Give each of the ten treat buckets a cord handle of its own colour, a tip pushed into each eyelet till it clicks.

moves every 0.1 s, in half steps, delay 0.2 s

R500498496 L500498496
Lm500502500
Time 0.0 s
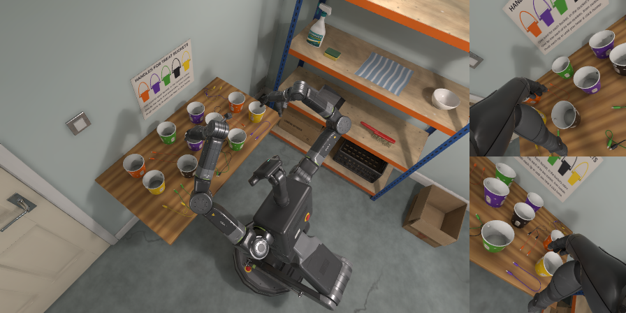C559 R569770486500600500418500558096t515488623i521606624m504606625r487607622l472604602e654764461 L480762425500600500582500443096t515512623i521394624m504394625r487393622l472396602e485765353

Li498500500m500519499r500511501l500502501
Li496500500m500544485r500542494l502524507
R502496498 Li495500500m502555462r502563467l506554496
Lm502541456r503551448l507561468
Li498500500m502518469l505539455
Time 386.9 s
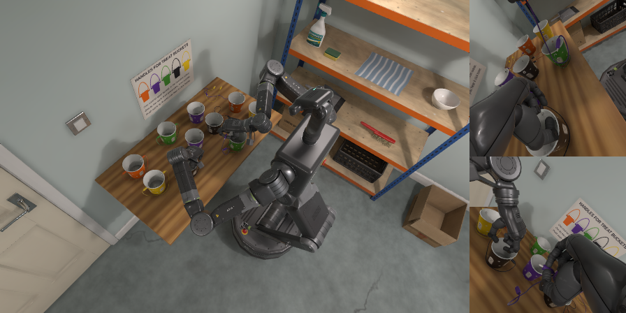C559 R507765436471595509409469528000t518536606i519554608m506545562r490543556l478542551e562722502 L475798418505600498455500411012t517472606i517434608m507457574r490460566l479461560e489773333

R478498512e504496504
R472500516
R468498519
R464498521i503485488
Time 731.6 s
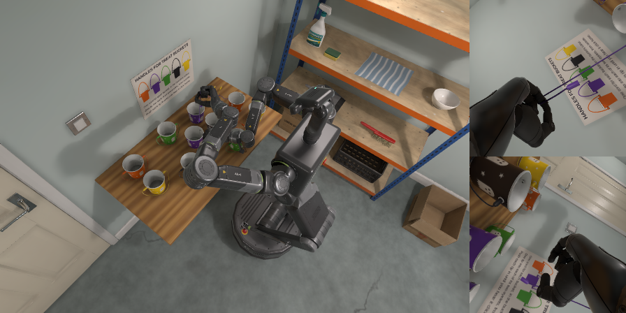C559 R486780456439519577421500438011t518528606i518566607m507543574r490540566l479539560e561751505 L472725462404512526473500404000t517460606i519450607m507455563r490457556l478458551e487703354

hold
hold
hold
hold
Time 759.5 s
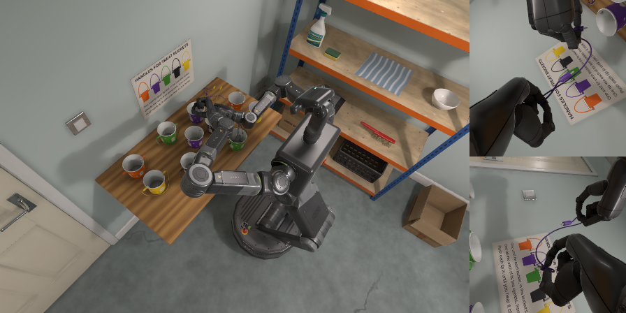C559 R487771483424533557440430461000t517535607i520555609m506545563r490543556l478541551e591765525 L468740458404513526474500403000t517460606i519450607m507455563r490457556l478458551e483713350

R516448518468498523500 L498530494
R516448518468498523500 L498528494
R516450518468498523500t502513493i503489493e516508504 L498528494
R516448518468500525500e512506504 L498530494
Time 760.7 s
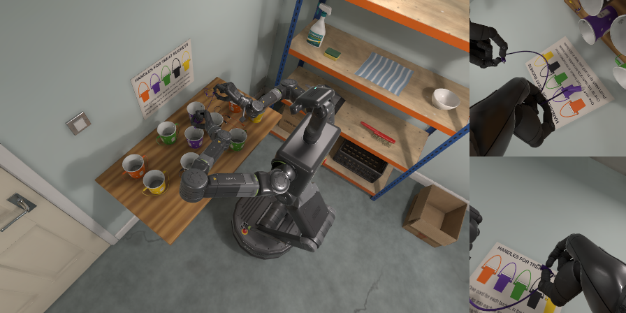C559 R493744490409529531476405517000t519535607i519555608m506546562r490543556l478541551e597770526 L466757455404513526474500403000t517460606i519450607m507455563r490457556l478458551e480723351

R496462486462490505500 L506518504
R498462486462490505500e476496490 L506518504
R498464488462490507500e476496488 L506518504
R498464486462490507500e474496488 L506518504
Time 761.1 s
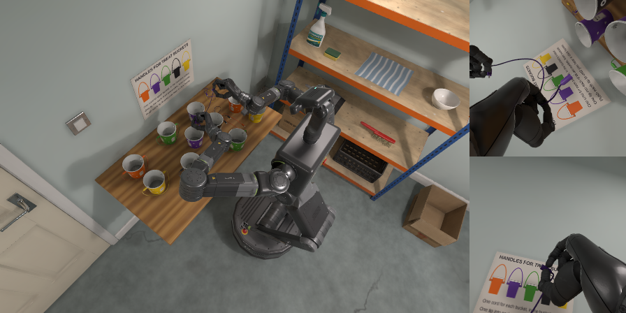C559 R491737487407532518477411540000t519535607i519555608m506546562r490543556l478541551e592771524 L466762456404513526474500403000t517460606i519450607m507455563r490457556l478458551e479726353

R496466486462490505500 L506518504
R496466484462490505500t500513492 L506518504
R494466482462490505500 L506518504
R490470476462490505500 L508516504
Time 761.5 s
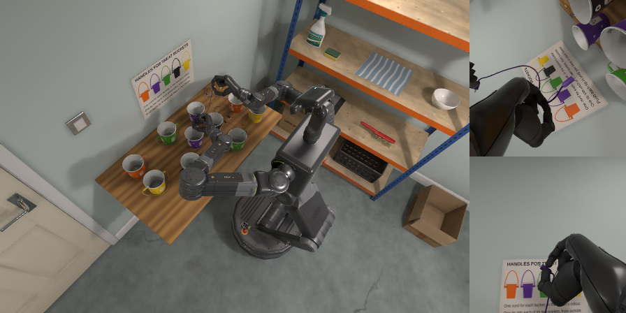C559 R490731484405531503477424560000t520535607i519555608m506546562r490543556l478541551e588770522 L467766457404513526474500403000t517460606i519450607m507455563r490457556l478458551e478728355

R488474472462490505500 L508516506
R485478468462490505500e459504467 L510514508
R483480464462490505500e459504465 L510512508
R483478462462492505500e457508461 L512512508
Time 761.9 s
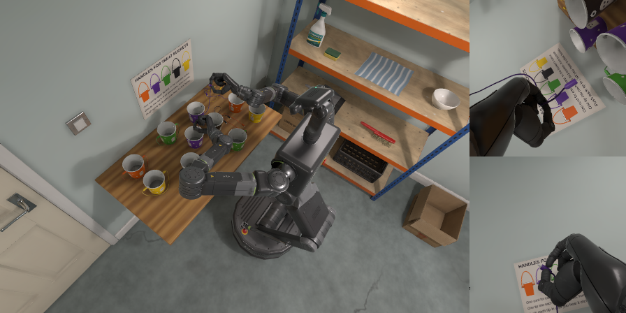C559 R488725479404527488474441577000t519535607i519555608m506546562r490543556l478541551e581771517 L468769458404513526474500403000t517460606i519450607m507455563r490457556l478458551e477731357

R483480462462490505500e459510459 L512514508
R483480462462490505500e461506461 L512512508
R483480462462490505500e467496469 L510512508
R483480462462490505500e470486475 L512512508
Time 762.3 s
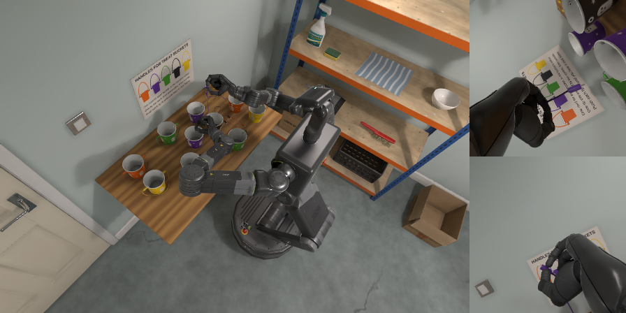C559 R483720471405518474469465588000t519535607i519555608m506546562r490543556l478541551e571773508 L470773460404512526474500403000t517460606i519450607m507455563r490457556l478458551e477733361

R485480464462490505500e472488474 L512512508
R487484466466492505500e476488478 L512512508
R489484470472494504500e482484486 L510508506
R492488478478494502500e486486490 L508506504
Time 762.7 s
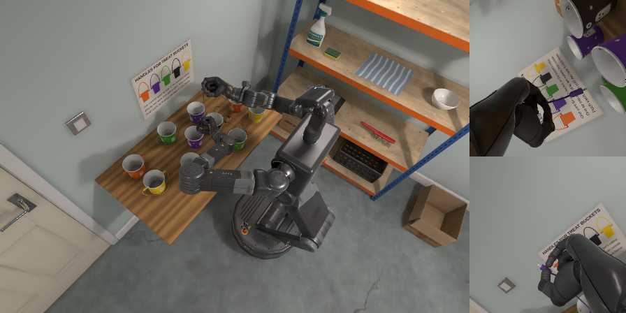C559 R480717464407509466465485592000t519535607i519555608m506546562r490543556l478541551e566771504 L471775461404513526474500403000t517460606i519450607m507455563r490457556l478458551e477734364

R496492486486496502500 L506504504
R500494494492498502500
hold
R504496502500500500500
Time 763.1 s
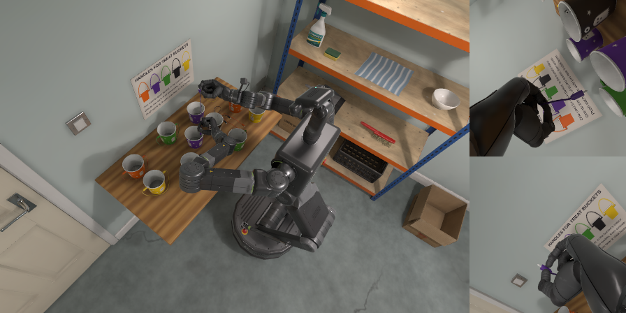C559 R477715459408501461461499592000t519535607i519555608m506546562r490543556l478541551e563769501 L472777462404513526474500403000t517460606i519450607m507455563r490457556l478458551e476736366

hold
hold
hold
hold
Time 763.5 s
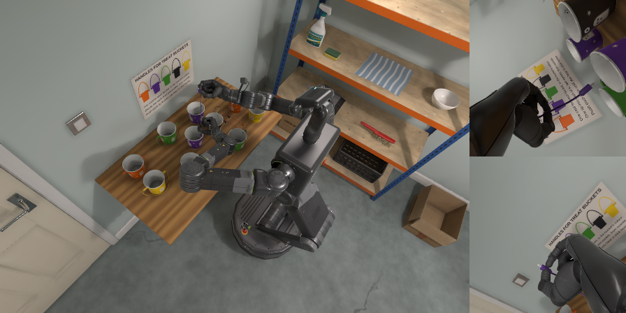C559 R477714458408500461461500592000t519535607i519555608m506546562r490543556l478541551e563769500 L473777462404513526474500403000t517460606i519450607m507455563r490457556l478458551e476736366

hold
hold
hold
hold
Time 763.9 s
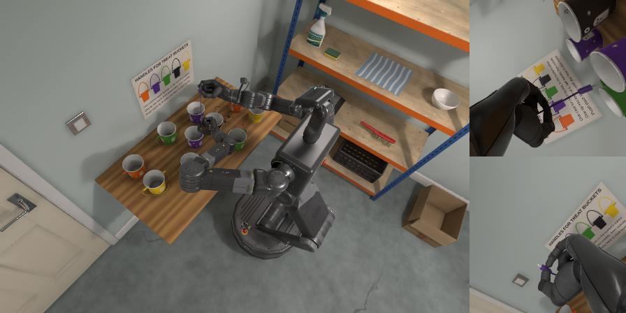C559 R477714458408500461461500592000t519535607i519555608m506546562r490543556l478541551e563769500 L473777462404513526474500403000t517460606i519450607m507455563r490457556l478458551e476736366

Rt499513492
hold
Li502510493
hold
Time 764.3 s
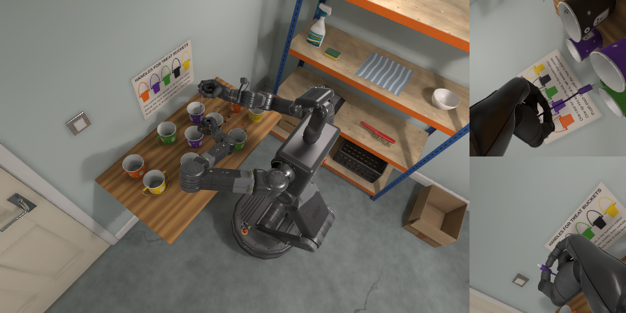C559 R477714458408500461461500592000t519535607i519555608m506546562r490543556l478541551e563769500 L473777462404513526474500403000t517460606i519450607m507455563r490457556l478458551e476736366

hold
hold
Lt502489493
hold
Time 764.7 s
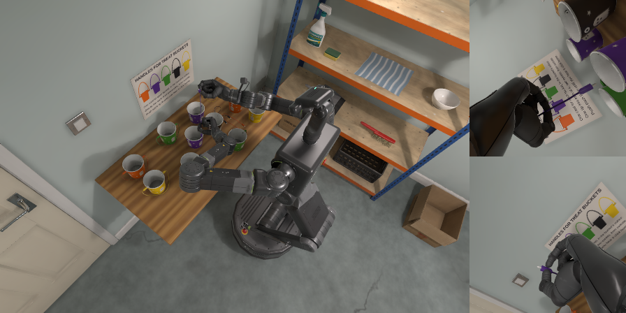C559 R477714458408500461461500592000t518535607i519555608m506546562r490543556l478541551e563769500 L473777462404513526474500403000t518460606i520450607m507455563r490457556l478458551e476736366

hold
hold
hold
Lt502488493
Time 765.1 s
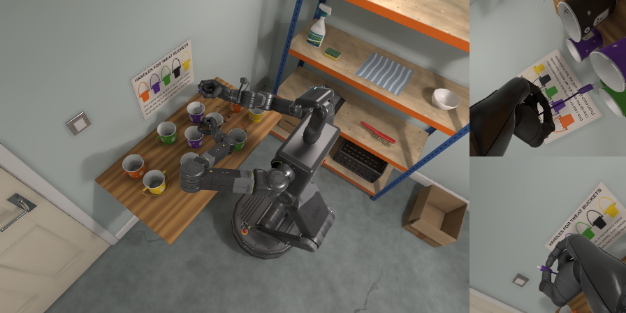C559 R477714458408500461461500592000t518535607i519555608m506546562r490543556l478541551e563769500 L473777462404513526474500403000t518460606i520450607m507455563r490457556l478458551e476736366

hold
hold
hold
hold
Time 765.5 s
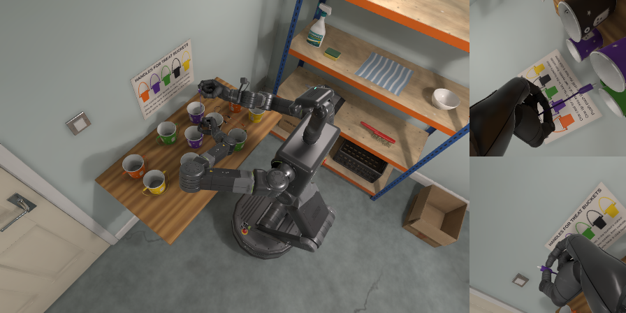C559 R477714458408500461461500592000t518535607i519555608m506546562r490543556l478541551e563769500 L473777462404513526474500403000t518460606i520450607m507455563r490457556l478458551e476736366

hold
hold
hold
hold
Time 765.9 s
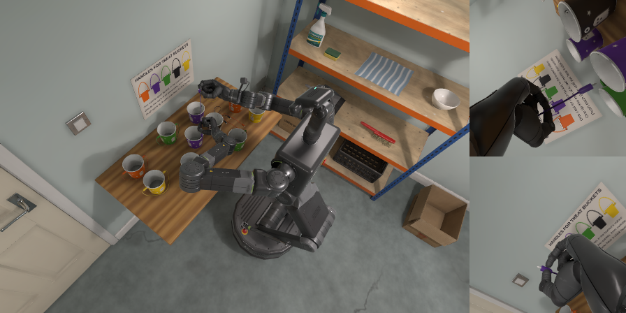C559 R477714458408500461461500592000t518535607i519555608m506546562r490543556l478541551e563769500 L473777462404513526474500403000t518460606i520450607m507455563r490457556l478458551e476736366

hold
hold
hold
hold
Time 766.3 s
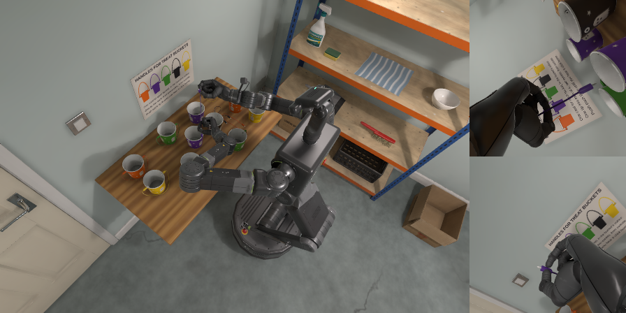C559 R477714458408500461461500592000t518535607i519555608m506546562r490543556l478541551e563769500 L473777462404513526474500403000t518460606i520450607m507455563r490457556l478458551e476736366

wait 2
R504494500
R504490500 L502500500
R504482500 L502504500
R504476500 L502508500
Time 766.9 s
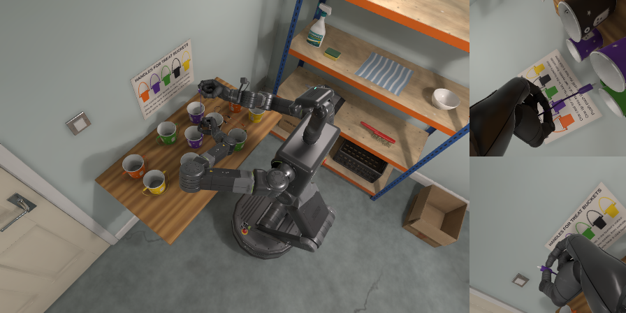C559 R477714458408500461461500592000t518535607i519555608m506546562r490543556l478541551e562769500 L473777462404512526474500403000t518460606i520450607m507455563r490457556l478458551e476736366

R502470500 L504512500
R502466500 L504514500
R504462500e492472502 L504514500
R506462500 L502512500
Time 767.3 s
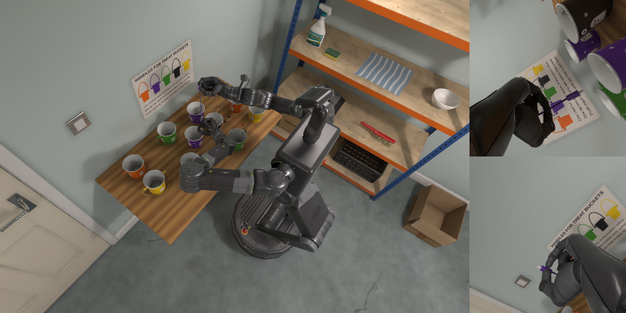C559 R477710458408500461461500592000t518535607i519555608m506546562r490543556l478541551e561766500 L473780462404513526474500403000t518460606i520450607m507455563r490457556l478458551e476737366

R504468502 L504512500
R504472502 L504510502e500502508
R504478500 L502506502
R504484500 L502502502i502511493
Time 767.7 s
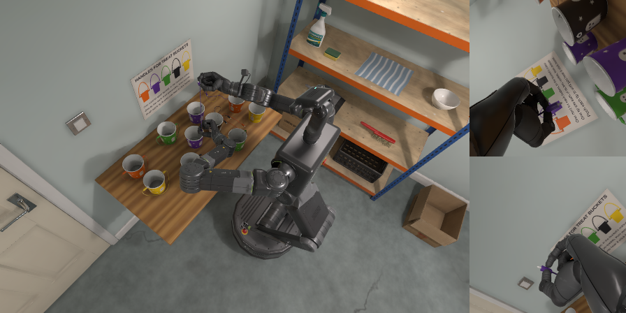C559 R477703459408500461461500592000t518535607i519555608m506546562r490543556l478541551e559761499 L473783462404513526474500403000t518460606i520450607m507455563r490457556l478458551e476739367

R504492500
hold
hold
hold
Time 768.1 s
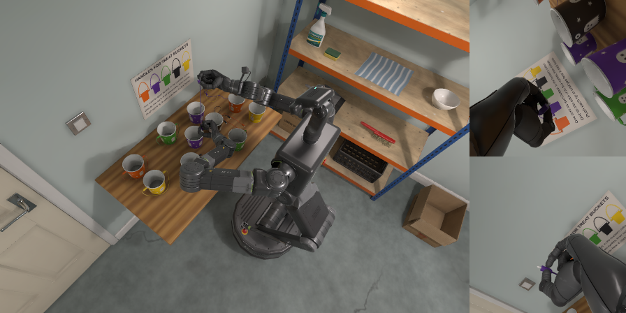C559 R477701458408500461461500592000t518535607i519555608m506546562r490543556l478541551e558759499 L472784462404513525474500403000t517460606i519450608m507455563r490457556l478458551e476739368

Lt502489494i502509494
hold
hold
Lt502489493
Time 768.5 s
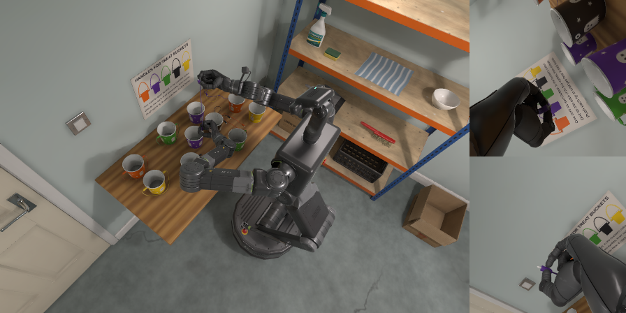C559 R477701458408500461461500592000t518535607i519555608m506546562r490543556l478541551e558759499 L473784462404513526474500403000t517460606i519450608m507455563r490457556l478458551e476739368

hold
hold
hold
hold
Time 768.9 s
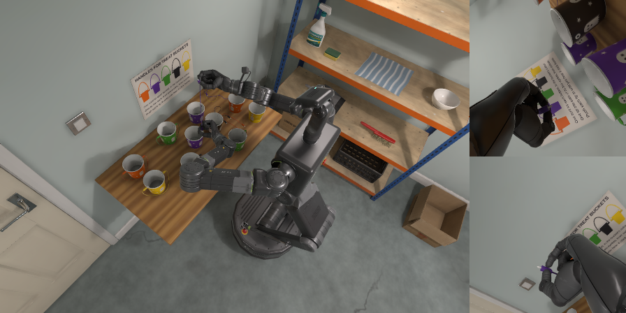C559 R477701458408500461461500592000t518535607i519555608m506546562r490543556l478541551e558759499 L473784462404513526474500403000t517460606i519450608m507455563r490457556l478458551e476739368

hold
hold
hold
hold
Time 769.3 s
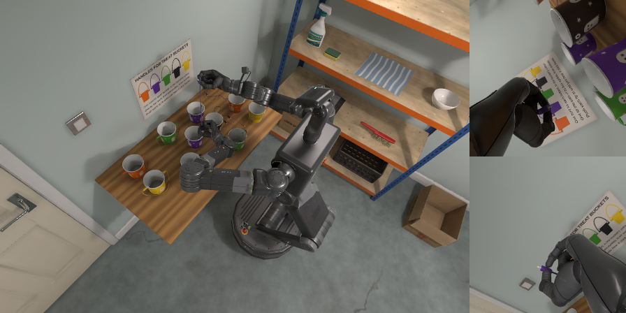C559 R477701458408500461461500592000t518535607i519555608m506546562r490543556l478541551e558759499 L473784462404513526474500403000t517460606i519450608m507455563r490457556l478458551e476739368

hold
hold
hold
hold
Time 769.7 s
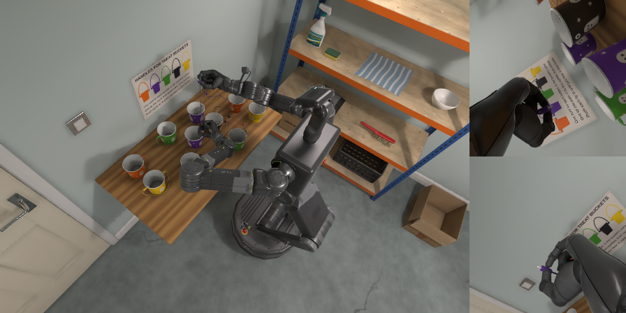C559 R477701458408500461461500592000t518535607i519555608m506546562r490543556l478541551e558759499 L473784462404513526474500403000t517460606i519450608m507455563r490457556l478458551e476739368

hold
hold
hold
hold
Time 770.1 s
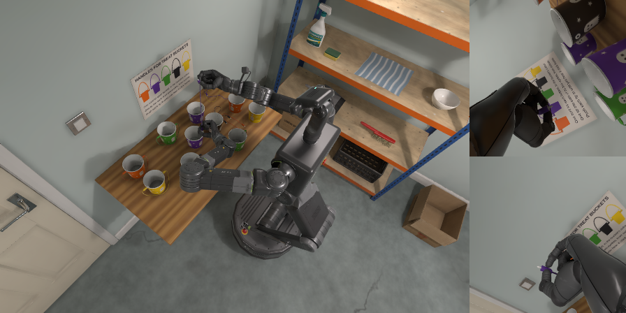C559 R477701458408500461461500592000t518535607i519555608m506546562r490543556l478541551e558759499 L473784462404513526474500403000t517460606i519450608m507455563r490457556l478458551e476739368

hold
L504498500
L506498498
L508498498
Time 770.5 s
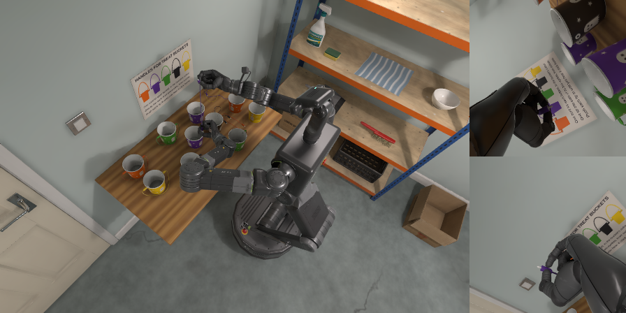C559 R477701458408500461461500592000t518535607i519555608m506546562r490543556l478541551e558759499 L473784462404513526474500403000t517460606i519450608m507455563r490457556l478458551e476739368

L508498498
L510496500
L510496500
L508498500
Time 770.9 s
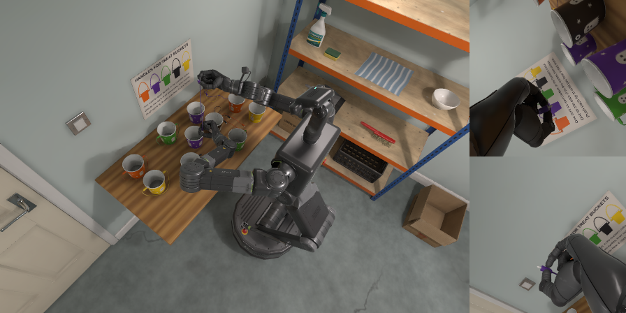C559 R477701458408500461461500592000t518535607i519555608m506546562r490543556l478541551e558759499 L473784462404513526474500403000t517460606i519450608m507455563r490457556l478458551e476739368

L506498500
L506498500
hold
hold
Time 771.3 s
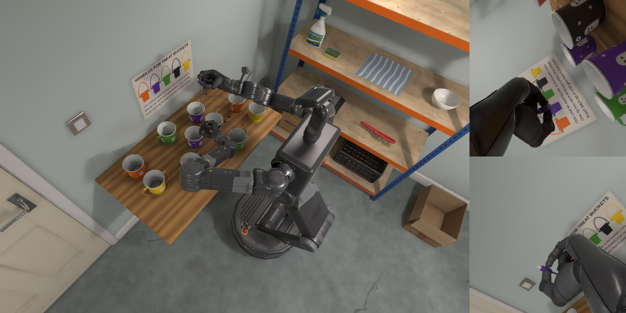C559 R477701458408500461461500592000t518535607i519555608m506546562r490543556l478541551e558759499 L474784462404513526474500403000t517460606i519450608m507455563r490457556l478458551e476740368

hold
hold
hold
hold
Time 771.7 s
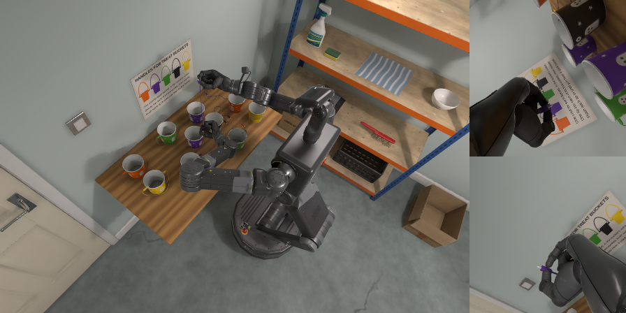C559 R477701458408500461461500592000t518535607i519555608m506546562r490543556l478541551e558759499 L475784462404513526474500403000t517460606i519450608m507455563r490457556l478458551e476740368

hold
hold
hold
hold
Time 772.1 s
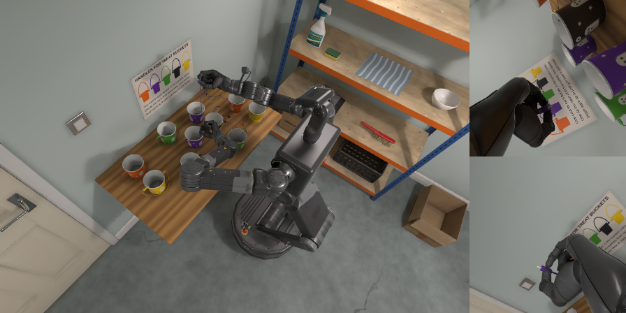C559 R477701458408500461461500592000t518535607i519555608m506546562r490543556l478541551e558759499 L475784462404513526474500403000t517460606i519450608m507455563r490457556l478458551e476740368

hold
hold
hold
hold
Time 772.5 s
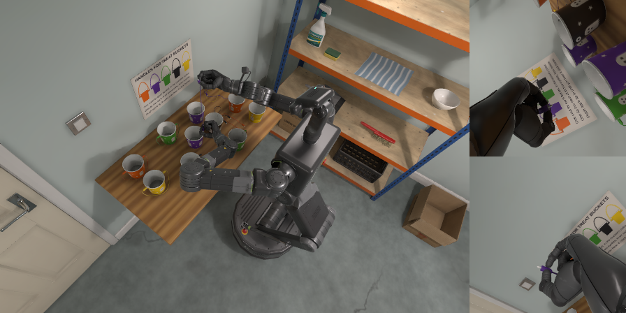C559 R477701458408500461461500592000t518535607i519555608m506546562r490543556l478541551e558759499 L475784462404513526474500403000t517460606i519450608m507455563r490457556l478458551e476740368

hold
hold
hold
hold
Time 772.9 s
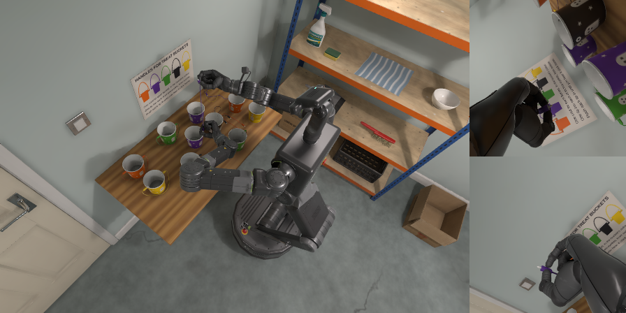C559 R477701458408500461461500592000t518535607i519555608m506546562r490543556l478541551e558759499 L475784462404513526474500403000t517460606i519450608m507455563r490457556l478458551e476740368

hold
hold
hold
hold
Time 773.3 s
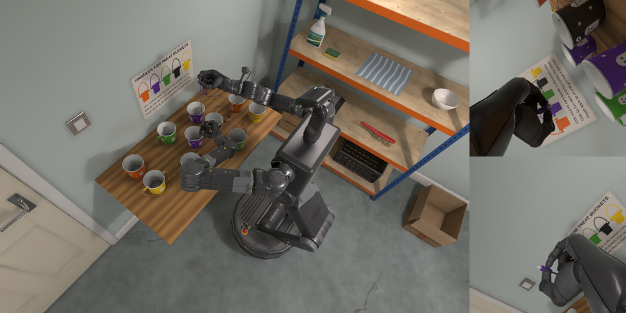C559 R477701458408500461461500592000t518535607i519555608m506546562r490543556l478541551e558759499 L475784462404513526474500403000t517460606i519450608m507455563r490457556l478458551e476740368

hold
hold
hold
hold
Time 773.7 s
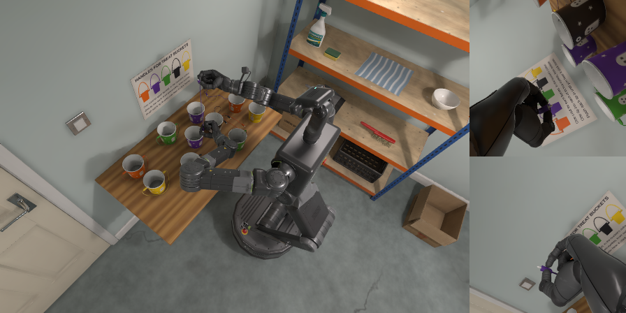C559 R477701458408500461461500592000t518535607i519555608m506546562r490543556l478541551e558759499 L475784462404513526474500403000t517460606i519450608m507455563r490457556l478458551e476740368

hold
hold
hold
hold
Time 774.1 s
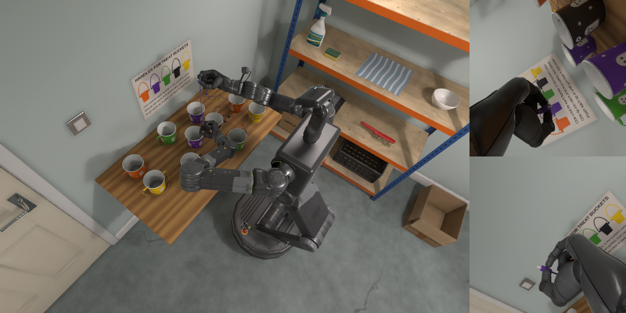C559 R477701458408500461461500592000t518535607i519555608m506546562r490543556l478541551e558759499 L475784462404513526474500403000t517460606i519450608m507455563r490457556l478458551e476740368

hold
hold
hold
Lt501492495i501506495m500500502r500500501l500500501
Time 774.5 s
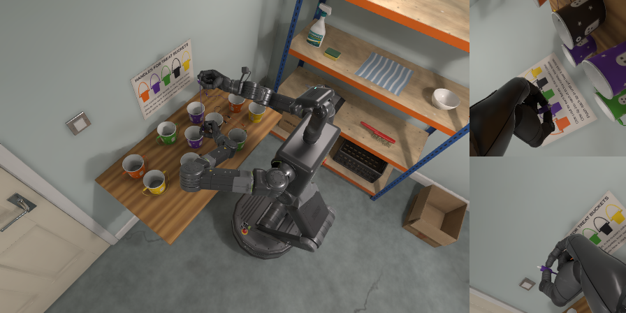C559 R477701458408500461461500592000t518535607i519555608m506546562r490543556l478541551e558759499 L475784462404513526474500403000t517460606i519450608m507455563r490457556l478458551e476740368

Lt501501498i500496498m499501505r500500503l500501503
Lt500509500i498488500m499502508r500502508l501502507
Lt500511502i496486501m499500507r500502505l501502504
Lt500510503m500500506r500501503
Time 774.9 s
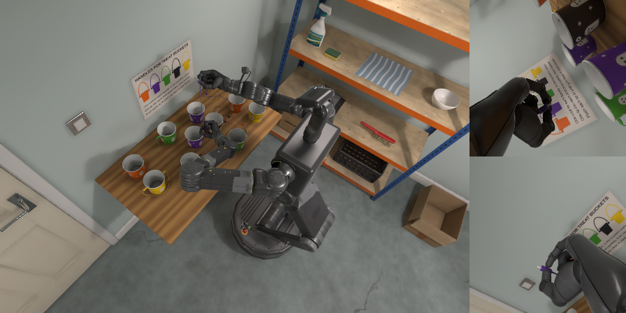C559 R477701458408500461461500592000t518535607i519555608m506546562r490543556l478541551e558759499 L475784462404513526474500403000t518460605i522448606m506456566r490458558l478459553e476740368

Lt500504500i498495500m500500504r500500502l500500502
Li499499500
Lr500500502
Lr500500502l500500502
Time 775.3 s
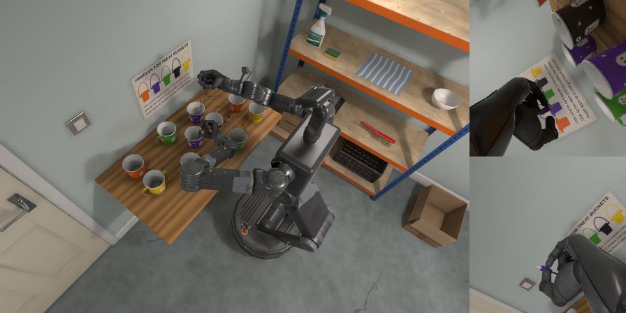C559 R477701458408500461461500592000t518535607i519555608m506546562r490543556l478541551e558759499 L475784462404513526474500403009t518470607i518435607m506456574r490459564l478461558e476740368

hold
Lr500501501l501500501
hold
L504498498
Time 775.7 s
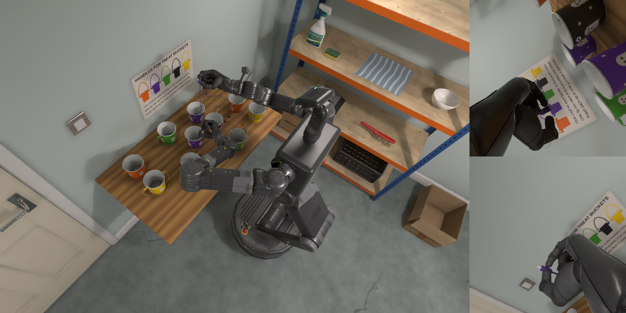C559 R477701458408500461461500592000t518535607i519555608m506546562r490543556l478541551e558759499 L475784462404513526474500403009t518470606i518436607m506457574r490459566l478461560e476740368

L506498498
L506498496500500498500
L508496496498500496500
L508496496498500496500
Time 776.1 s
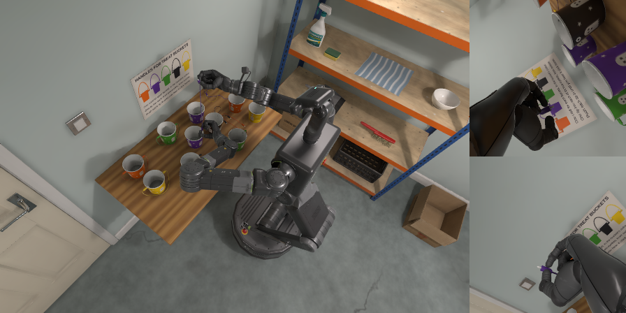C559 R477701458408500461461500592000t518535607i519555608m506546562r490543556l478541551e558759499 L475784461404513526474500403009t518470606i518436607m506457574r490460566l479461560e476740368

L508496496498500496500
L508496494500500496500
L508496494500500496500
L508496494500500496500
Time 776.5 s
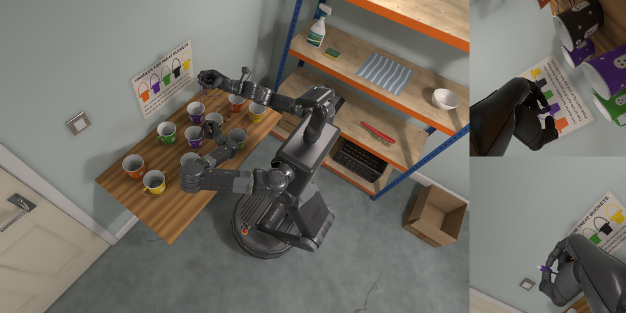C559 R477701458408500461461500592000t518535607i519555608m506546562r490543556l478541551e558759499 L476784460405516525474500403009t518470606i518436607m506457574r490460566l479461560e476739367

hold
L506498498500500498500
L504498500
hold
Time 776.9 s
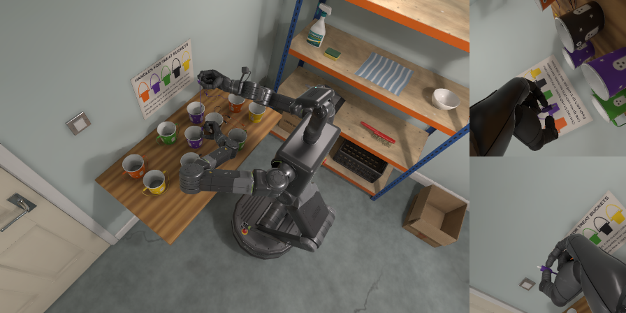C559 R477701458408500461461500592000t518535607i519555608m506546562r490543556l478541551e558759499 L477783459405518526474500403009t518470606i518436607m506457574r490460566l479461560e476739366

hold
L504498502
hold
L506498504
L506498504
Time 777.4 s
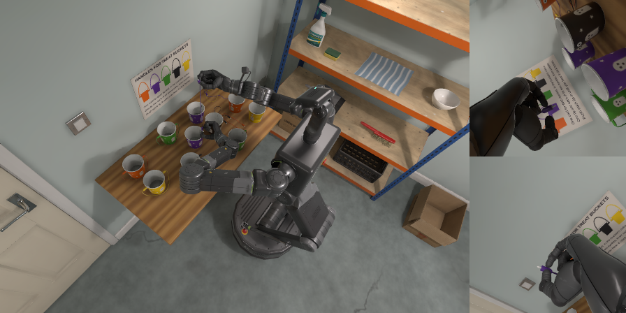C559 R477701458408500461461500592000t518535607i519555608m506546562r490543556l478541551e558759499 L477783459405519526474500403009t518470606i518436607m506457574r490460566l479461560e476739366

L508498504
hold
hold
hold
